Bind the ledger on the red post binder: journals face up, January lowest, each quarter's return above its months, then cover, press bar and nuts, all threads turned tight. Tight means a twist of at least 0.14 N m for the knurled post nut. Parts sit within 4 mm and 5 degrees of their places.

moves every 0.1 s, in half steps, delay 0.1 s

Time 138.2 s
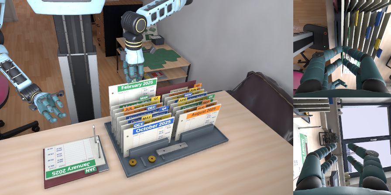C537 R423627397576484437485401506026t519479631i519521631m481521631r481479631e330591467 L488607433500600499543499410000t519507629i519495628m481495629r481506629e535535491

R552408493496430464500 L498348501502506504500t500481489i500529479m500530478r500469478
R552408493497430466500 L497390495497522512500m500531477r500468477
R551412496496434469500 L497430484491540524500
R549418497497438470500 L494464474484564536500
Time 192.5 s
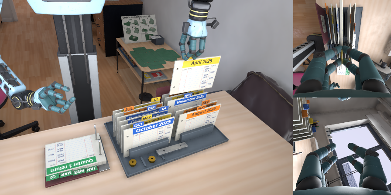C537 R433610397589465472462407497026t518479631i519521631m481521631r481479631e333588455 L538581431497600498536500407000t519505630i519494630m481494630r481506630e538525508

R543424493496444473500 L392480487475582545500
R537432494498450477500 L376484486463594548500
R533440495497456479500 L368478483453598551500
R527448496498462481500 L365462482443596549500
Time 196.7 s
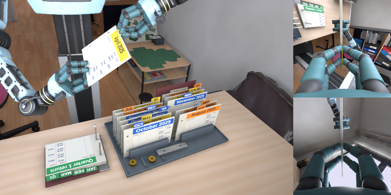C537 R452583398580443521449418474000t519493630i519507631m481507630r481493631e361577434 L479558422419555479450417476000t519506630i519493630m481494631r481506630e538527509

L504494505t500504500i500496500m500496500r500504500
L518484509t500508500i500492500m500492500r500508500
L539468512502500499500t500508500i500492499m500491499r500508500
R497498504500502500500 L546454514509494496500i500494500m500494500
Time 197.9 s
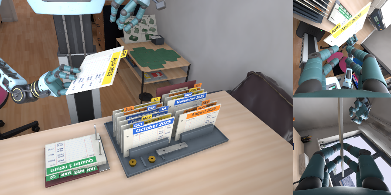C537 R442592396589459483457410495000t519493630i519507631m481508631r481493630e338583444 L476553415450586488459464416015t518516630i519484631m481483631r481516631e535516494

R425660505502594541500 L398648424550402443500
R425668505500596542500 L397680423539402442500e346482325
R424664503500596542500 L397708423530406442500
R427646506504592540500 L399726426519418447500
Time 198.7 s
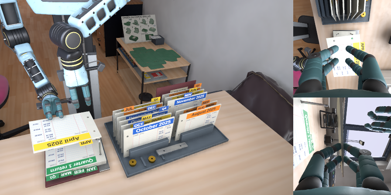C537 R419635395546490412506401514000t519493630i519507631m481508631r481494630e350597489 L446613390507600505538502407015t518516630i519484631m481483631r481516631e486523445

L475560490
hold
Rt500522486m501465472r501535474
hold
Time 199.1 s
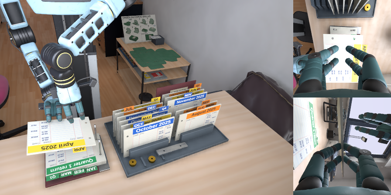C537 R418638395539492408510401513000t519493630i519507631m481508631r481494630e356597492 L442623387508600504540500408015t518516630i519484631m481483631r481516631e475535444

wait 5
R501498502 L502500504
R503498501 L504500503
hold
hold
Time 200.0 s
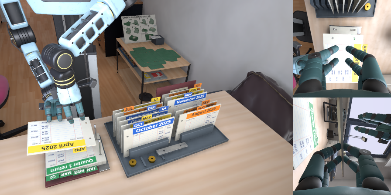C537 R418638395539492408510401513000t519493629i519507631m481508631r481493630e356597492 L442623387508600504540500408015t518516630i519484631m481483631r481516631e475535444

hold
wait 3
R507500506497500499500
R515502508t499522487i501463471m501465471r501535474
R528506513494502496500
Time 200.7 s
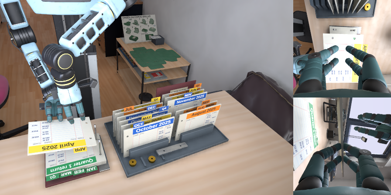C537 R419638395539492408510401513000t519493629i519507631m481508631r481493630e357597492 L442623387508600504540500408015t518516630i519484631m481483631r481516631e475535444

R537508518494502496500
R535508517494502496500
R527508514
R515512508
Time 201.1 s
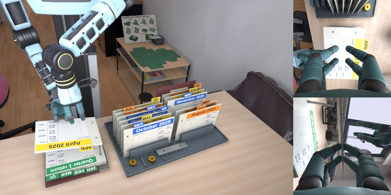C537 R424640398538488408508402516000t518493630i519507631m481508630r481494630e361597490 L442623387508600504540500408015t518516630i519484631m481483631r481516631e475535444

R507518506499500498500
R502522504
R501524502
R501518502
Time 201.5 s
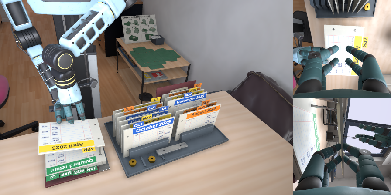C537 R425643398538487408507402517000t518493630i519507631m481508630r481494630e364597487 L442623387508600504540500408015t518516630i519484631m481483631r481516631e475535444

R501512502
Ri501463471m501464470r501535475
hold
hold
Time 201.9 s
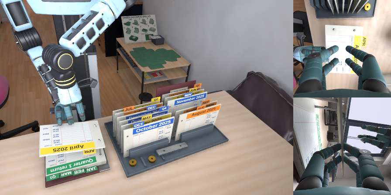C537 R426645398538487408507402516000t518493630i519507631m481508630r481494630e366597485 L442623387508600504540500408015t518516630i519484631m481483631r481516631e475535444

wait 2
Re488500484
Re479502475
Re477502469 L500496504
R498502501 L502474504
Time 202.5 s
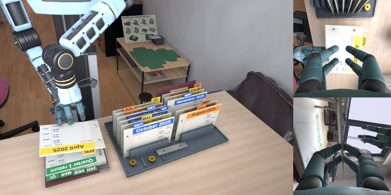C537 R426645398538487408507402516000t518493630i519507631m481508630r481494630e364597483 L442623387508600504540500408015t518516630i519484631m481483631r481516631e475535444

R499506503 L506448504
R499514503503500501500 L526442508498500501500
R502522504504500503500 L553452515
R502530504506500504500 L597472523497498504500
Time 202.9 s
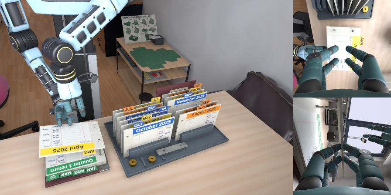C537 R425646398538488408507402516000t518493630i519507631m481508630r481493630e363597480 L444618388508600503540500408015t518516630i519484631m481483631r481516631e478530444

R502536504508502503500 L637486532498498505500
R501538502508502503500 L666494538499498507500
R502538504508502503500t500521488i501463471m501464470r501535475 L682498544499498507500
R501532502 L685502545497498508500e632502577
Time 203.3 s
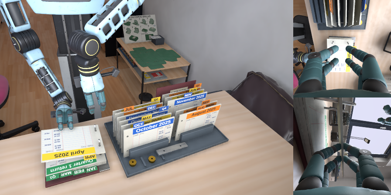C537 R426652398537492407509401512000t518493630i519507631m481508630r481493630e367596477 L463614392506600502541499409015t518516630i519484631m481483631r481516631e496524449

R501524502505500502500 L681510545497498508500e613508579
R501514502 L656524539e585520568
L625536531499498503500
L581540521
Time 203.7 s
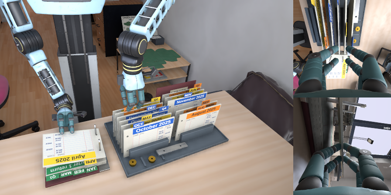C537 R426657398537495407510401509000t518493630i519507631m481508630r481493630e371595474 L492616398501600500542500409015t518516630i519484631m481483631r481516631e516524461

L545538512
L518526505500500500500e505526506
Le503522505
L501506502
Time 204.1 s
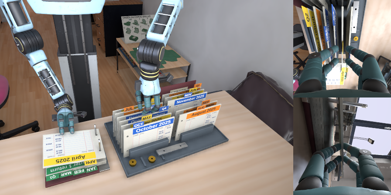C537 R426657398537496407510401509000t518493630i519507631m481508630r481493630e371595473 L503622401500600500542500409015t518516630i519484631m481483631r481516631e520529465

hold
hold
hold
hold
hold
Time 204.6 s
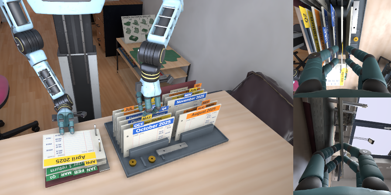C537 R426657398537496407510401509000t518493630i519507631m481508630r481493630e372595473 L503623401500600500542500409015t518516630i519484631m481483631r481516631e520530466

hold
L496498502
hold
hold
Ri501463471m501464469r501534476
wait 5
Rt500511495i500479488m500479487r500519490 L499508503t500496500i500504500m500505500r500496500
Rt500499500i500499500m500501500r500501500 L500518500
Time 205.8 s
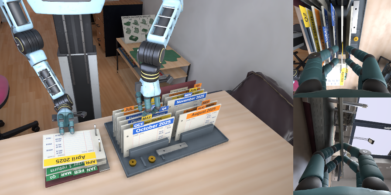C537 R426657398537496407510401509000t518493630i519507631m481508630r481493630e372595473 L503623401500600500542500409015t518516630i519484631m481483631r481516631e520530465

R497498504t500498500i500502500m500502500r500498500 L500536500i500504500r500496500
R493498503t500496500i500504500m500504500r500496500 L500544500i500505499m500505499r500496499
R475500508t500494500i500507499m500505500r500493500 L501540502499498498500t500493497i500513495m500513495r500488495
R454500511t500493501i500508499m500505500r500493500 L499528503t500498500i500504499m500504499r500496499
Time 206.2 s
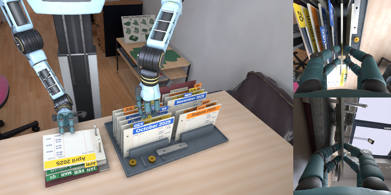C537 R425657398537496407510401509004t518490630i519510632m481510631r481490631e371595473 L503628400500600500542500409007t518512630i519488631m481488631r481512631e519533464

R436498515t500496501i500505499r500494499 Lt500494498i500509496m500509496r500491496
R432496515i500502500r500496499 Lt500503502i500494502m500495502r500504502
R444496513m500501500 Lm500494502r500504502
R464498508r500500499 Lt500504502i500493503m500493503r500505503
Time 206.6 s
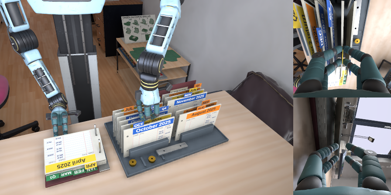C537 R417657400537496407511401508016t518484631i519516631m481515631r481482631e362597479 L503631401500600500543500410000t518509630i519493629m481493629r481508629e518535464

Rr500502500 Lt500502501i500497502m500496502r500503502
Rm500501500 Lt500501500m500499500r500501500
Rr500502501 Lt500499500i500501500r500499500
R496498502 Lm500501499
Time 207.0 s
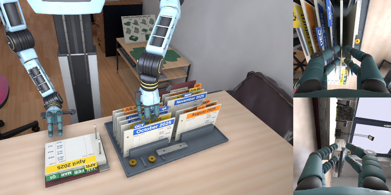C537 R413657401537496407511401509016t518484631i519516631m481516631r481483630e358597481 L503632400500600500543500410008t518512631i519488632m481487632r481513632e518535463

Lr500499500
hold
hold
R500480500t501495500i500505500m500505500r500495500 Lt500494500i500506500m500505501r500494500
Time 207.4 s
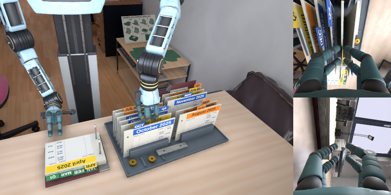C537 R413657401537496407511401509016t518484631i519516631m481516631r481484631e358597481 L503632400500600500543500410007t518511631i519488632m481488631r481512631e518535463

R500460500 Lm500505501
R500440500499496498500i500504500 Lt500494500i500506500m500505500r500494500
R503430501498492496500t500498500e442496532 Lt500495498i500507497m500507497r500493497
R507438501498486492500e445496515 Lt500486492i500522487m500522487r500479488
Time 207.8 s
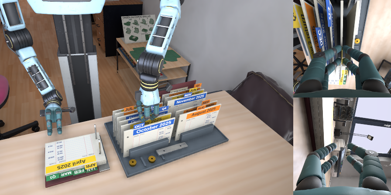C537 R413652401537496407511401509024t519480631i519520631m481520631r481479631e354597485 L503632400500600500543500410000t518507632i519492632m481491632r481507632e518535463

R513448498498480490500 Lt500477485i500534475m500533476r500468476
R516456497498474487500 L498494501t500475483i500537471m500536472r500465472
R520454495497468484500 L498486501t500476484i500536472m500535473r500466473
R524448495498462481500 L498458501
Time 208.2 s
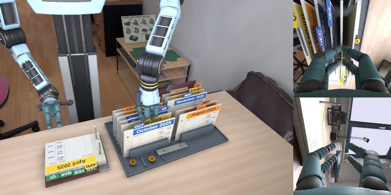C537 R415643400546494411505401510026t519479631i519521631m481521631r481479631e345597486 L503632400500600500543500410000t518505630i519494631m481494631r481505630e518535463

R529440495497456479500 L498426501
R534432493496450478500 L498382501
R538426491497446475500 L499346503
R542418491497440470500 L499318503
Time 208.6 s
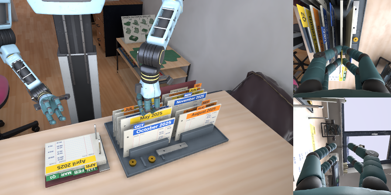C537 R420634400564486424491401511026t519479631i519521631m481521631r481479631e336595478 L503622400501600499543499410000t518505630i519494631m481494631r481505630e521530466

R544414490497434470500 L497310504e516420534
R546408489496430469500 L497322504501502502500e508430527
R548408488496428469500 L495346504500508504500e505442524
R548410488496430469500 L489390510498522514500
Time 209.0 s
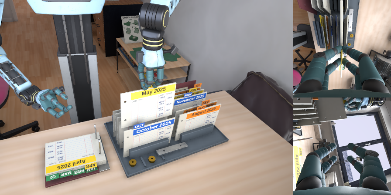C537 R428620398582473450472404506026t519479631i519521631m481521631r481479631e332590461 L503592400500600499543499410000t518505630i519494631m481494631r481505630e524517472

R548412488497432470500 L484428512493542523500
R546418489496438473500 L474462519486566535500
R543424493497444475500 L469480523475584545500
R537432494496450478500 L462486527463594548500
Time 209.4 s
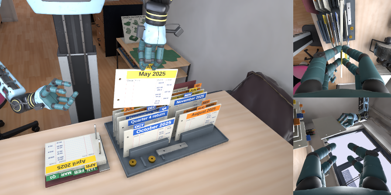C537 R436605397589457483456411493026t519479631i519521631m481521631r481479631e339584445 L500578401489599496524499403000t518505630i519494631m481494631r481505630e527514477

R533440495498456481500 L460480528453596551500
R527448496497462484500 L458466529443596549500
R523456498498468486500 L457452527436592548500
R519464498498476487500 L457440527428588545500
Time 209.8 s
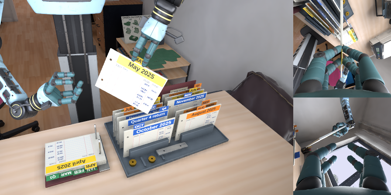C537 R442595396585447507449416482026t519479631i519521631m481521631r481479631e351580437 L493575405458590489474477406000t518505630i519494631m481494631r481505630e533521487

R513472498499480489500 L457434527423582543500
R508478498 L459438526421572539500
R503486501500492496500 L462446522426560535500
L470462516442542527500
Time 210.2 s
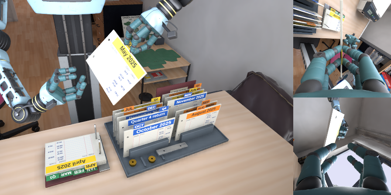C537 R445590396580442518447419476026t519479631i519521631m481521631r481479631e361578434 L486565409431570482448435444000t518505630i519494631m481494631r481505630e536526495

L481474511460526519500
L488486508478514510500t500477485i500536471r500467474e502502504
Re504498498 Le499496498
hold
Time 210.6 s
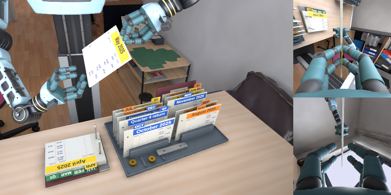C537 R445589395579442519446419475026t519479631i519521631m481521631r481479631e362577434 L482560411420556480449418474000t518505630i519494631m481494631r481505630e537529499

hold
hold
L496498502501500502500
hold
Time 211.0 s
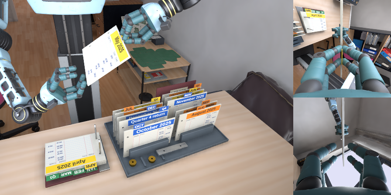C537 R445589395579441519446420475026t519479631i519521631m481521631r481479631e362577433 L482559411419555480449417476000t518505630i519494631m481494631r481505630e537528499

hold
hold
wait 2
R495498504
L495498503
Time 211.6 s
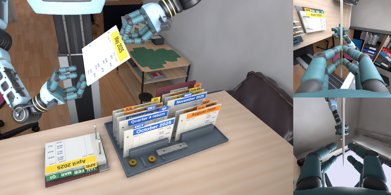C537 R445589395579441519446420475026t519479631i519521631m481521631r481479631e362577433 L482559411419555480450417476000t518505630i519494631m481494631r481505630e537528498

hold
hold
hold
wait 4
R500488504499500503500t500505500i500495500m500496500r500506500
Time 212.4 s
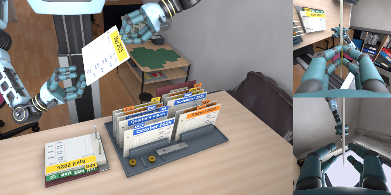C537 R445589396579442519446419475026t519479631i519521631m481521631r481479631e362577434 L482559411419555480450417476000t518505630i519494631m481494631r481505630e537528498

R506476508498500505500
R517466512496500506500t500505500i500495500m500496500
R527464514t500505500i500495500m500496500r500506500 L496498502
R528470513t500505500i500495500m500496500r500506500
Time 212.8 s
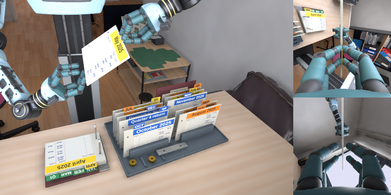C537 R447586397580444519448418476016t519484631i519516631m481517631r481484631e358577433 L482559411419555480450417476000t518505630i519494631m481494631r481505630e537528498

R522478509t500505500i500495500m500496500r500506500
Rt500505500i500495500m500496500r500506500
Rt500505500i500495500m500496500r500506500
R499496503t500505500i500495500m500496500r500506500
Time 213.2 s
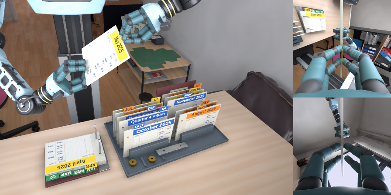C537 R451583398581444520449417476004t519490631i519511631m481513631r481491631e357576432 L482560411419555480450417476000t518505630i519494631m481494631r481505630e537528498

Rt500505500i500499500m500496500r500501500
Rt500499500m500496500r500500499
Rt500509495i500483492m500486494r500516492
Rt500519489i500469481m500473484r500530481
Rt500526483i500462472m500465474r500539471
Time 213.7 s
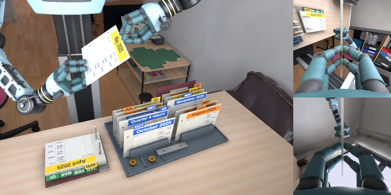C537 R451583398581444520449417476000t519493631i519509631m481509631r481493631e357576432 L482559411419555480450417476000t518505630i519494631m481494630r481505630e537528498

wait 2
Rt500524485r500536472 Lt500488494i500521488m500519489r500481489
L499498503t500501500i500501500m500499500r500499500
L504496503t500502500i500498500m500498500r500502500
L509490505t500504500i500496500m500496500r500504500
L529476510t500508500i500492500m500492500r500509500
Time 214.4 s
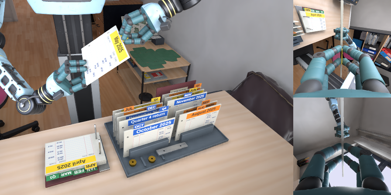C537 R451583398581444520449417476000t519494630i519508631m481509630r481494631e357576432 L482559411419555480450417476000t518507631i519492632m481491631r481507631e537528499

L546460514503498496500t500508500i500491499m500491500r500509500
R495498503500502500500 L544450514515490490500i500494499m500494500r500507500
R492498502499506503500 L528444509530480484500i500498500m500498500r500503500
R479504501500522509500 L496450497550466474500
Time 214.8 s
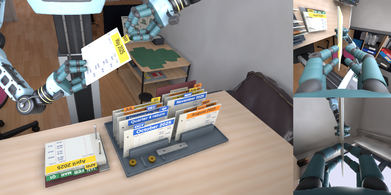C537 R451583398581444520449417476000t519494630i519508631m481509631r481494631e357576432 L489554413420557480449418473015t518515631i519484631m481483631r481515631e537527501

R465514501501540515500 L463464482568450466500m500501500
R445536502500562524500 L432496468575436458500
R433560503501578530500 L408530455574424451500e456438397
R425592505501588535500 L396570449568414448500
